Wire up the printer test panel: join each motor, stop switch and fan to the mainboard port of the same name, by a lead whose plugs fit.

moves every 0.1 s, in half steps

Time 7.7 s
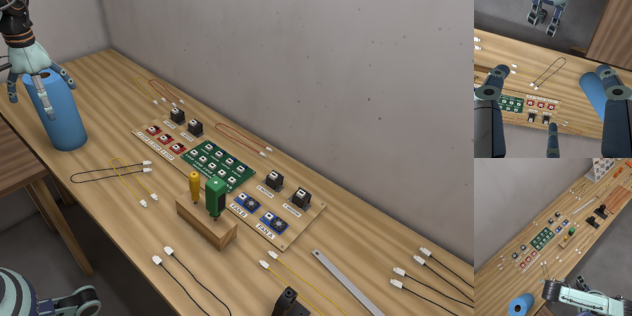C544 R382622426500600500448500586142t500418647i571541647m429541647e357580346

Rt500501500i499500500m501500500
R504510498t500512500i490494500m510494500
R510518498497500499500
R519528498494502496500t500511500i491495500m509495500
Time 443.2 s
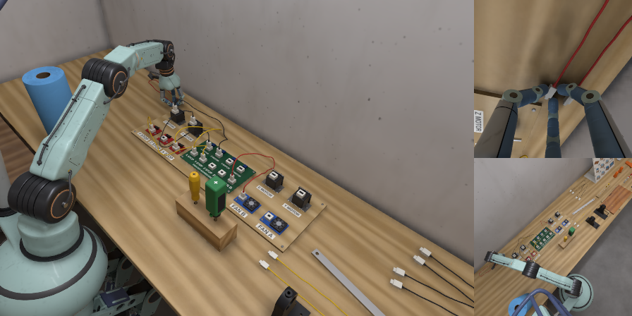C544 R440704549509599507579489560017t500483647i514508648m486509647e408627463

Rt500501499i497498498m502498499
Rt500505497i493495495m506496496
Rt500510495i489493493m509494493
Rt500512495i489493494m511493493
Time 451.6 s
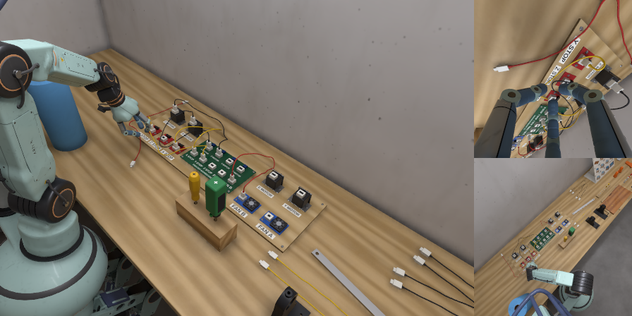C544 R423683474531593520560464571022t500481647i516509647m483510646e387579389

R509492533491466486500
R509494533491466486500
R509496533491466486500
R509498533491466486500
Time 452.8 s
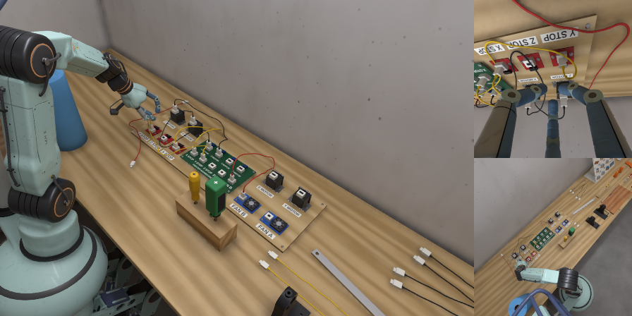C544 R429682497542587526483479596022t500481647i516509647m483510646e392582406

R510500535489468485500
R509500533488468484500
R510500535488468484500
R510500535488468484500
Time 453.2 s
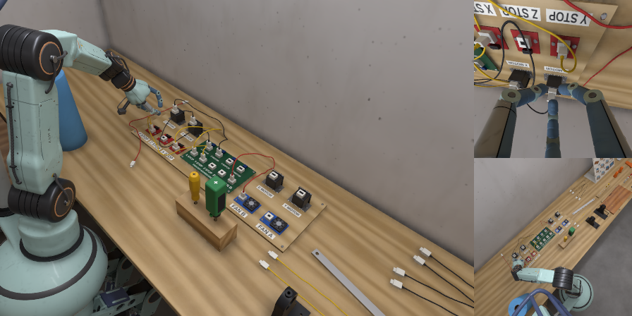C544 R431682505545584529458492591022t500481647i516509647m483510646e393584412

R510500535488470484500
R509500533488470484500
R510500535488468484500
R510500535486468484500
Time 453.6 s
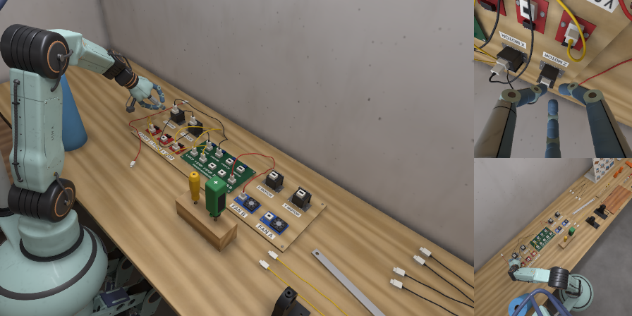C544 R433682512548582532438506578022t500481647i516509647m483510646e393586418

R510500535485470483500
R510502535487470482500
R510500535487470482500
R510502535487470482500
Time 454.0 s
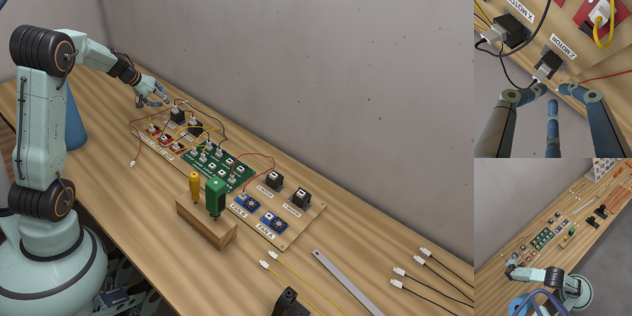C544 R436682520551578535424523561022t500481647i516509647m483510646e394588423

R510502535485470483500
R510504535484472481500
R510504535484472481500
R510506535484472481500
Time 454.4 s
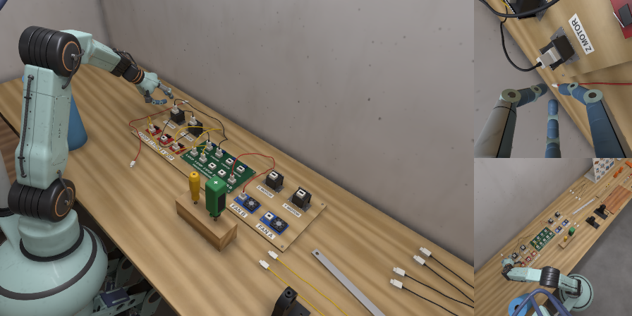C544 R438683528554575537417540540022t500481647i516509647m483510646e395591429

R510508535484472481500
R510510535484472481500
R510510535484472481500
R509510533484472481500
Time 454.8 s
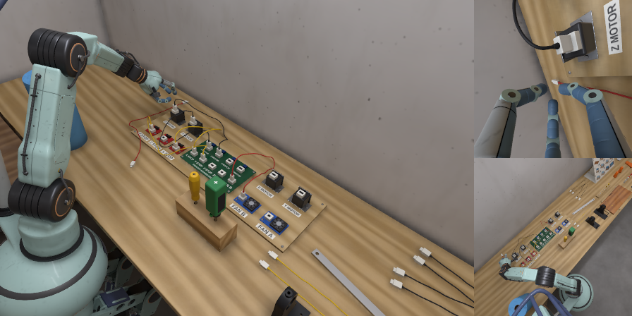C544 R440685536557572540418555517022t500481647i516509647m483510646e395595436

R509512533483472482500
R510516531482474480500
R510518531482474480500
R509520529482474480500
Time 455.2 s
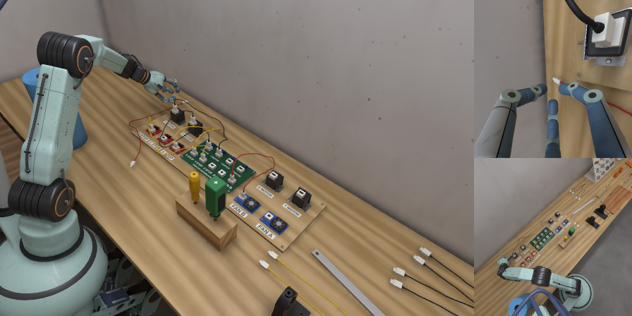C544 R442688543559569542426567492022t500481647i516509647m483510646e396599442

R510522526482474480500
R511524524480474481500
R509530520479476483500
R509534515479478483500
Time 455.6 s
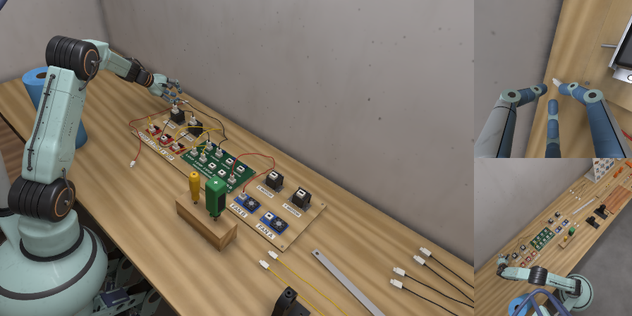C544 R444694547560568542440573468022t500481647i516509647m483510646e397604448

R510536511488484488500
R508536507495492494500
R504522505
hold
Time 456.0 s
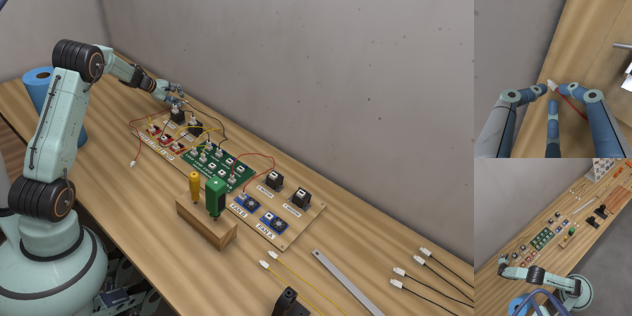C544 R445700549561567543445574462022t500481647i516509647m483510646e398608452

R500500500
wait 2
R500502500
hold
R502502499
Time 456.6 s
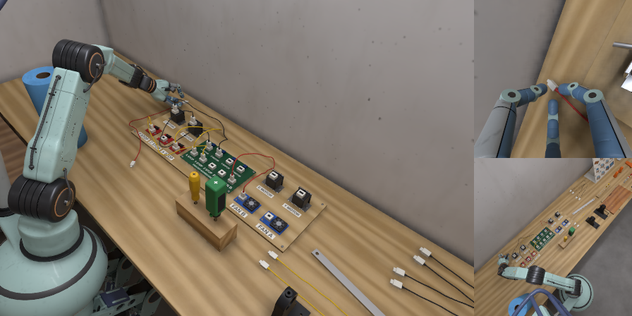C544 R445701549561567543445575462022t500481647i516509647m483510646e398608452

hold
hold
hold
R501500502
R504502505
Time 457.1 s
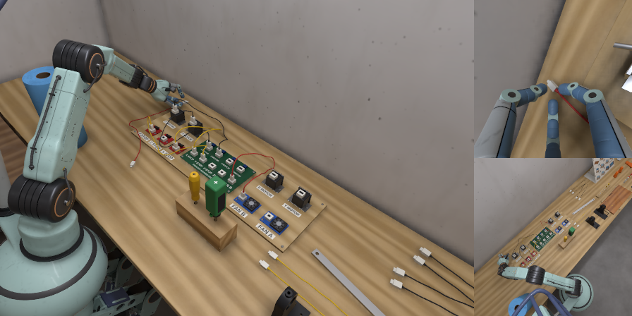C544 R446701549561567543445575462022t500481647i516509647m483510646e398608452

R508504507
R510506507
R509506505
R507504506
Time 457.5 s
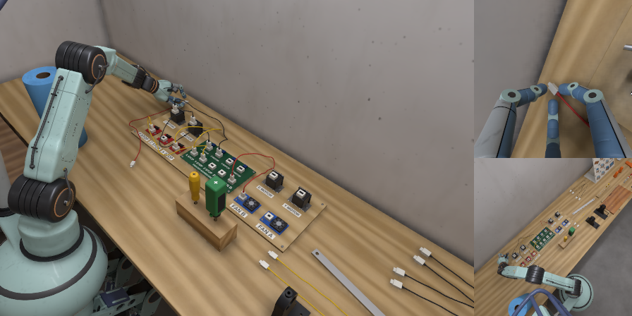C544 R448702550561567543445574462022t500481647i516509647m483510646e399610453

R508504507
R510504507
R510504507500502500500
R508504507
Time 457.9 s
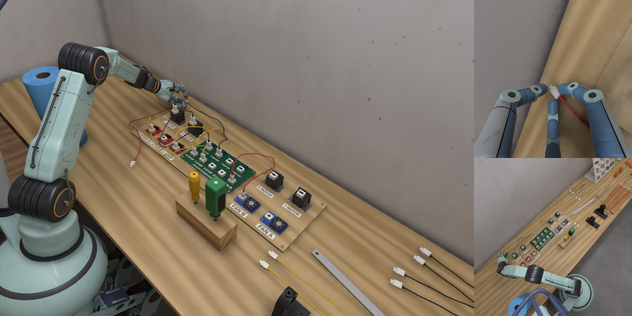C544 R449703552561567542445574463022t500481647i516509647m483510646e400611454

R507504506
R505506502
R503506501
R501506502
